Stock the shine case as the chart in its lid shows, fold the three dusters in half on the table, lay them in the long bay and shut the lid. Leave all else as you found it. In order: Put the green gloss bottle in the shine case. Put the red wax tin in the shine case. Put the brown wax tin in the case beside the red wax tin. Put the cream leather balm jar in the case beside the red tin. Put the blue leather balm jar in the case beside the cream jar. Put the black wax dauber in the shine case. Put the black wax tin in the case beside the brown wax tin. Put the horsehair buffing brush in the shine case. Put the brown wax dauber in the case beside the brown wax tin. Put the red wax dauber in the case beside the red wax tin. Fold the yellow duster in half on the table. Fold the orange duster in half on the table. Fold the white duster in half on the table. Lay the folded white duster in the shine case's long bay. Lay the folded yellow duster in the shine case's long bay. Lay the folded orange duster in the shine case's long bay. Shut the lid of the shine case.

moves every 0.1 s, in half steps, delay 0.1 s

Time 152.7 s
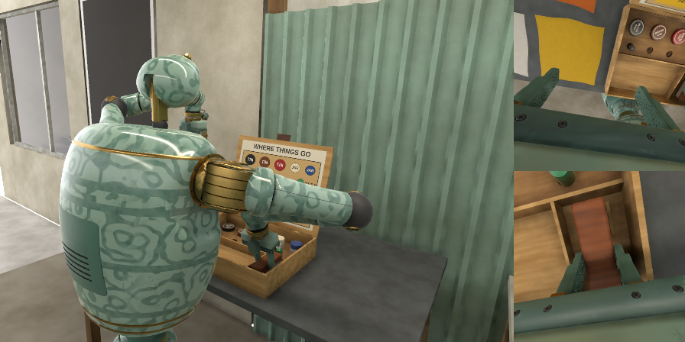C514 R509642499519594528581501442042e559575446 L437571586499600500578501438110e367528570

R500508500
R500506500
R500506500
R499506498e500498503
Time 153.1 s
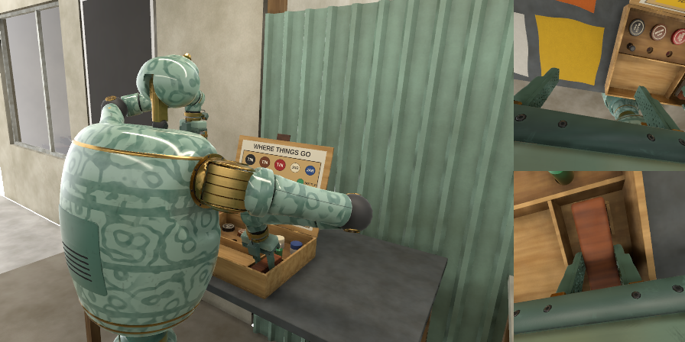C514 R509644499519594528581501442042e558576445 L437571586499600500578501438110e367528570

R499506498
R500504500
R499506498
R499506498
